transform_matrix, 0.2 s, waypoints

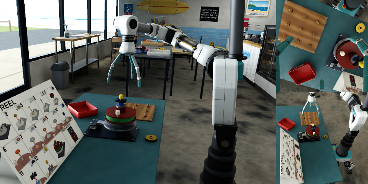R 513 -109 225, 0 0 -100, 0 100 0, 175, tips 0 -96 200, 83 48 200, -83 48 200. Base. Camera 105 1030 540, 28 -92 -29, -95 -30 5
matrix: -1.000 -0.002 -0.002 0.513 -0.002 1.000 0.003 -0.109 0.002 0.003 -1.000 0.225; gripper: 0.175; thumb: 0.000 -0.096 0.200; index: 0.083 0.048 0.200; middle: -0.083 0.048 0.200
base: 0.000 0.000 0.000

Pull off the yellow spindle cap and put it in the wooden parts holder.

matrix: -0.999 -0.045 0.004 0.511 -0.045 0.999 -0.001 -0.099 -0.004 -0.002 -1.000 0.256
